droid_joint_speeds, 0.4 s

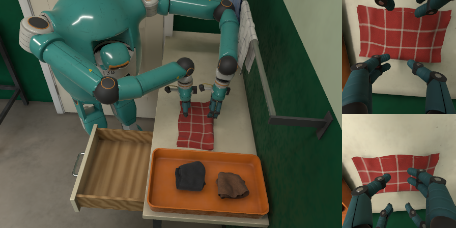R joints 85 4 -71 75 71 -84 -52, 383 175 864, 3 11 -99, -74 67 5, 35, tips 0 -27 145, 12 26 147, -12 26 146. L joints 73 67 -72 98 92 -75 3, 459 253 871, -4 -12 -99, -74 67 -5, 36, tips 0 27 145, 12 -27 146, -12 -26 146. Torso joints 482. Base. Camera 1002 -461 1760, -51 46 -72, 63 78 4

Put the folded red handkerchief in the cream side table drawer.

[-0.15, -0.08, -0.12, -0.18, -0.12, 0.17, -0.10, 0.72, 0.000, 0.000, 0.000, 0.000, 0.000, 0.000, 0.000, 0.000, 0.000, -0.16, -0.10, -0.06, -0.09, -0.15, 0.16, -0.02, 0.71, 0.000, 0.011, 0.001, 0.000, -0.005, 0.002, 0.000, -0.007, 0.001, 0.000, 0.000, 0.000, 0.000]
